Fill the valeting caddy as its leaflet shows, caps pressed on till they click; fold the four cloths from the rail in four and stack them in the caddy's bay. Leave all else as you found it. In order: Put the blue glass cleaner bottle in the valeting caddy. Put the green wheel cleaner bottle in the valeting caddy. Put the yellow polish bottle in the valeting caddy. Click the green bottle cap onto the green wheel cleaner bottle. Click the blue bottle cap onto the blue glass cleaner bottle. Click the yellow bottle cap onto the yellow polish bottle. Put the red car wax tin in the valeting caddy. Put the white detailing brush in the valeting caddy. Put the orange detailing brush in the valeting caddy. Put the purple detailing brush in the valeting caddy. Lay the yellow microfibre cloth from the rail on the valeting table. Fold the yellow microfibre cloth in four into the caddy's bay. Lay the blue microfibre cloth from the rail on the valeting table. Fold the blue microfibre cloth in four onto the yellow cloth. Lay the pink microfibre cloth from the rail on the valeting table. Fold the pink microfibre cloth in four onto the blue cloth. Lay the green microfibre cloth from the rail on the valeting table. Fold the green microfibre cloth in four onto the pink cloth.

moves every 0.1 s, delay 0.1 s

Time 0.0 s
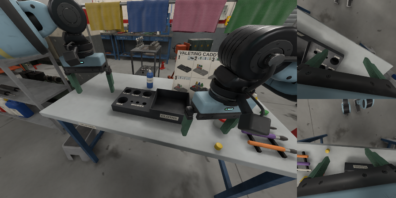C538 R542565294500600501400500495110e617523278 L454553329500600500400500495110e399513275

hold
R500498500e499504502 L500497500e499504502
R500492500e498510506 L500491500e499509505
R500485500e496510508 L499484500e500509507
R500478500501500500500e494506508 L499478500501499500500e502504507
R499475500e493501507 L500476500e503499506
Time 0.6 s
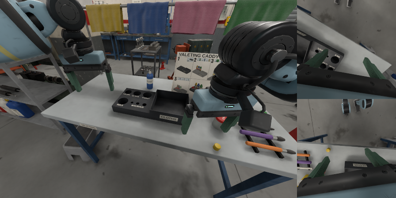C538 R542563294499600501400499495110e616530281 L454551330500600500400500495110e399519278

R500477500e494495505 L500477499e504495504
R500479500e495492503 L500479500e504492503
R500479499e495491502 L499479500e505491503
R500480500e496490501 L499480500e504490502
R500479500e495489501 L500479500e505489502
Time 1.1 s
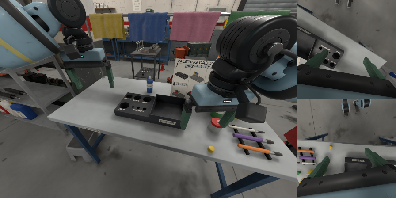C538 R542562297499600502400499495110e613538286 L453550333500600501400500495110e401527283

R500477500e494488501 L500477500e506488502
R500478500e495488500 L500478500e506486500
R500480500e495489500 L500481500e504483499
R500485500e497490499 L500486500499500500500e504484498
R500492500499500500500e499490497 L500493501e502489498
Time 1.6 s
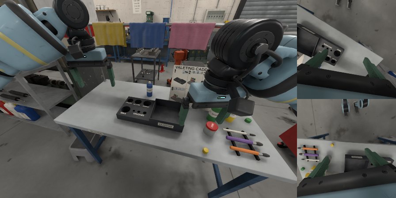C538 R542563301499600502400499495110e610544291 L453551337500600501400500495110e403532287

R500499501e501494497 L500499501
hold
L500502500
L500498500500500500500
hold
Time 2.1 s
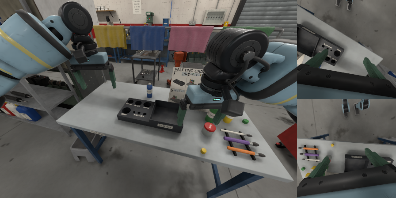C538 R542566303499600500400499495110e610546291 L453554338500600500400500495110e404534288

B502501499
B508503495
B519508488
R499500502 B531512480
B542516474
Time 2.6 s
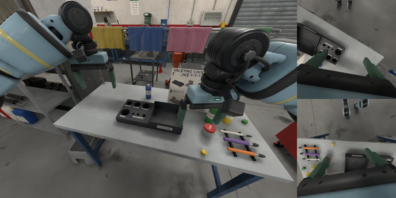C538 R542566303499600501400499495110e610546291 L453554339500600500400500495110e403534287

B550519469
B556522465
B560523463
B561523461
B560522462
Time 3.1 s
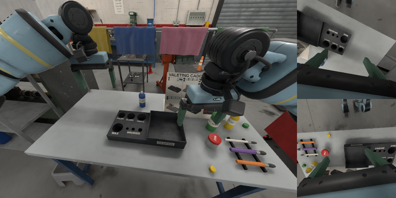C538 R542566303499600501400499495110e610546290 L453554339500600500400500495110e404533284

B557521464
B551519468
B544517472
B534513479
B523509485
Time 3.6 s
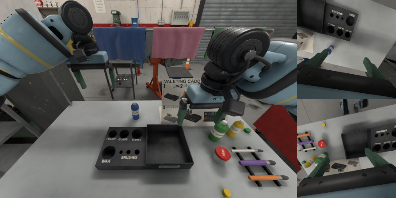C538 R542566303499600500400499495110e610546289 L453554338500600499400500495110e404533285

B512505492
hold
hold
hold
hold
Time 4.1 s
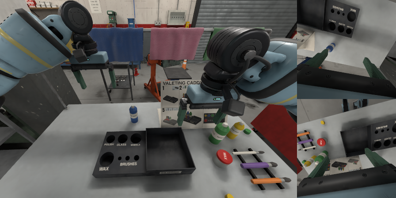C538 R542566303499600501400499495110e610546292 L453554339500600500400500495110e404533289

hold
hold
hold
L501500500
L503504502
L506509505500500500494e504498502
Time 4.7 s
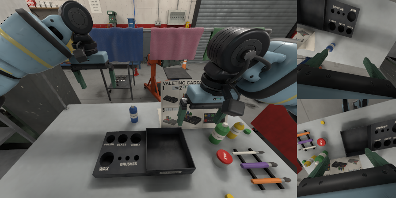C538 R542566303499600501400499495110e610546291 L453554339500600500400500495110e404533288

L512516510e507493502
L518523514500500500490e511491503
L524530517500501500500e517496506
L526534519500501500493e523505510
L527534521e527510511
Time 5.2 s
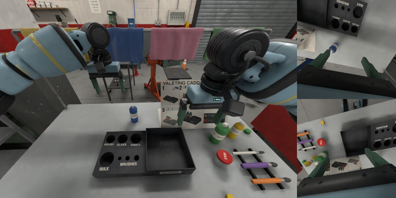C538 R542566303499600501400499495110e610546291 L462566345500600499400500495091e409531290

L526536521500500500494
L526535520
L525534518501500500495
L521533515
L515534512
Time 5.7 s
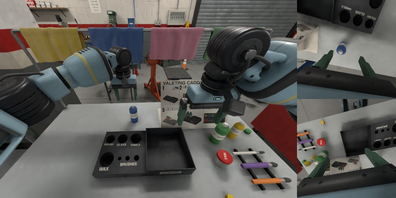C538 R542565303499600501400499495110e610545291 L476584356500600500400500495079e426539296

L510536508
L506537505
L503537502e504516501
L501535500
L500531500500500500500
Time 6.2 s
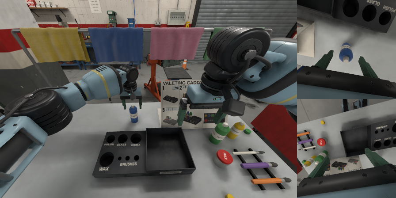C538 R542566303499600501400499495110e610546291 L480604359500600500400500495079e433549297

L499527500
L500518500
L500511499
L500504500
hold
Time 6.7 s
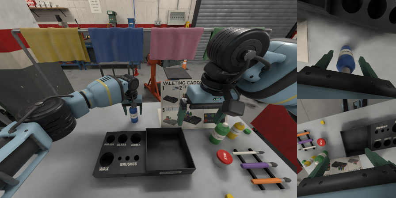C538 R542566303499600501400499495110e610546291 L480615359500600500400500495079e433555297

L500500500
hold
L500500500500500500496
L500500502
L501500503500500500496
L501500502
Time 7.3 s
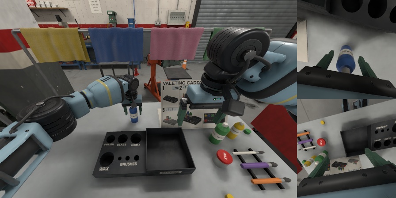C538 R542566303499600501400499495110e610546291 L480615360500600500400500495071e434555297

L500500501500500500496
hold
L500500500500500500496
hold
L501500500500500500496
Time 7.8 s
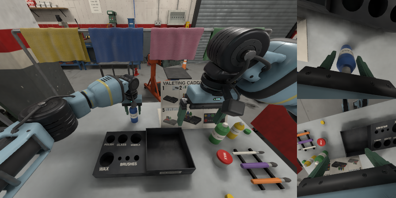C538 R542566303499600501400499495110e610546291 L480615360500600500400500495063e435555297

hold
L500500500500500500496
hold
L499500500500500500496
hold
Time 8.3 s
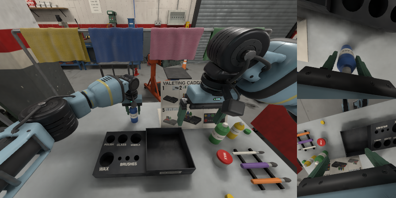C538 R542566303499600501400499495110e610546291 L480615360500600500400500495051e435555297

L500500500500500500496
hold
L501500500500500500496
hold
L500500500500500500496
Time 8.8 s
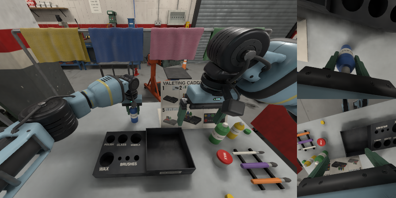C538 R542566303499600501400499495110e610546291 L480615360500600500400500495048e435555297

L500500500500500500505
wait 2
L500496500
L500491500
L500481501
L500473500
L500466499
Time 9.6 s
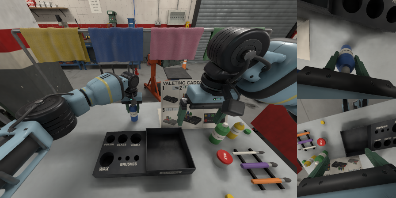C538 R542566303499600501400499495110e610546291 L480609360500600500400500495047e435554297

L499465497e495480500
L497470490e486482499
L495478481e474488496
L492488471e464494493
L489495463500500500500e460498492
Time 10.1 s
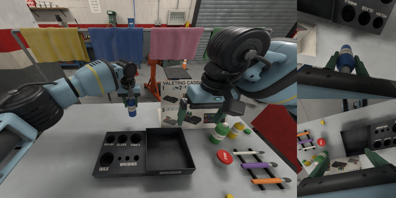C538 R542565303499600501400499495110e610545291 L478595354500600500400500495047e428545297

L489498460e461500490
L489499459500500500500e464501489
L489499458e467500488
L489500458e469501487
L490502462500500499500e474501488
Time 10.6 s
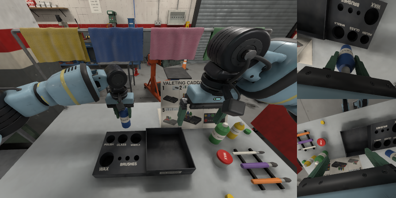C538 R542566303499600501400499495110e610546291 L472595332499600500400499495047e408545291

L492506469
L495511481
L498515492
L500514498
L501509500
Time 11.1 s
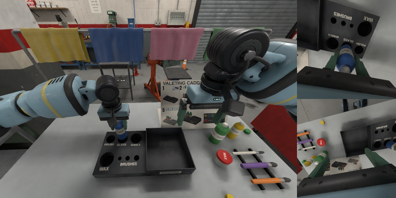C538 R542566303499600501400499495110e610546291 L469600321500600500400500495047e399547287

hold
L500500500
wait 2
L499501500
L499502499
L499504497
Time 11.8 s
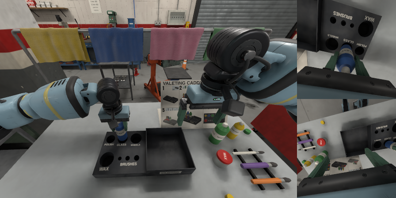C538 R542566303499600501400499495110e610546291 L469602321500600500400500495047e398549287

L499505497
L499506498
L500506500
L501505500
L501503500
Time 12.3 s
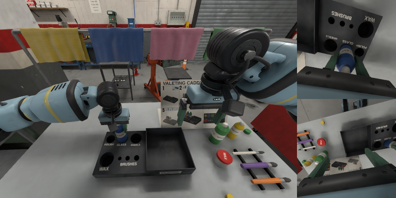C538 R542566303499600501400499495110e610546291 L468605320500600500400500495047e398550287

L500501500
hold
hold
hold
L500501500
L500504500
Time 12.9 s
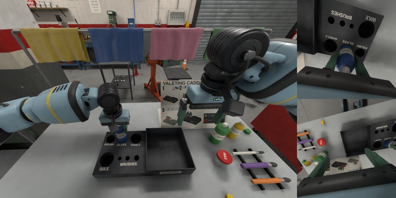C538 R542566303499600501400499495110e610546291 L469606320500600500400500495047e398551287

L500508500
L500511500
L500513499
L500513499
L500510500
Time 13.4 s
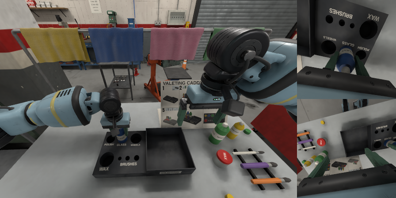C538 R542566303499600501400499495110e610546291 L469612320500600500400500495047e398553287

L500505500
L500502500
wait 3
L500501500
L500502500
hold
hold
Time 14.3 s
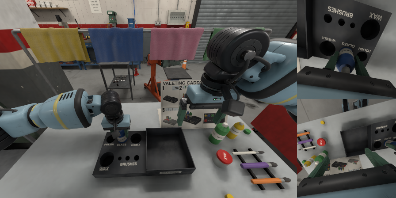C538 R542566303499600501400499495110e610546291 L469614320500600500400500495047e398555287

L500502500500500500513
L500501500500500500525
L500500500
hold
L500499500
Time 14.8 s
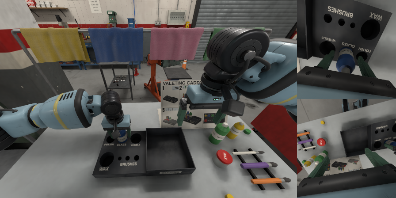C538 R542566303499600501400499495110e610546291 L469614320500600500400500495072e398555286

hold
hold
L500495500e500494501
L500489500
L500480500
L500471500500500500503
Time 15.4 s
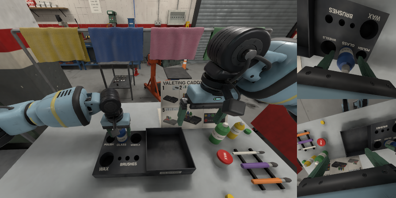C538 R542565303499600501400499495110e610546291 L469610320500600500400500495072e398553287

L500463500
L499459500
L496459499e500477499
L492464498
L481473495500500498500
